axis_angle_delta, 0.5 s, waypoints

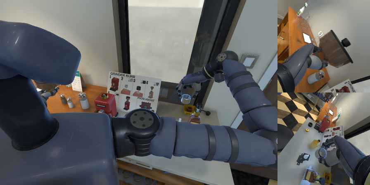R 278 -503 366, 0 -1 -100, 61 79 -1, 33, tips 14 22 124, 24 71 126, 6 70 125, -10 42 56, -22 42 51. L 589 172 304, 75 -66 -4, -66 -75 4, 18, tips 18 -38 124, 24 -80 129, 3 -63 127, -13 -113 120, -31 -111 98. Base. Camera -162 -162 763, 78 -18 -59, -23 -97 0

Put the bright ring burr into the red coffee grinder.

right position: 11.8 15.7 2.3; rotation: 0.05 0.00 1.00 15.1; gripper: 1.9; thumb: 0.4 3.7 -1.4; index: -0.3 -2.1 -0.6; middle: 0.0 -1.8 -0.6; ring: 0.0 0.0 0.0; little: 0.1 -0.1 0.1
left position: 0.0 0.0 0.0; rotation: 0.61 0.59 -0.53 0.1; gripper: 0.3; thumb: 0.3 -1.9 -0.6; index: -0.1 1.1 -0.1; middle: 0.0 0.4 -0.1; ring: 0.0 0.0 0.0; little: 0.0 -0.1 -0.1
base: 0.0 0.0 0.0
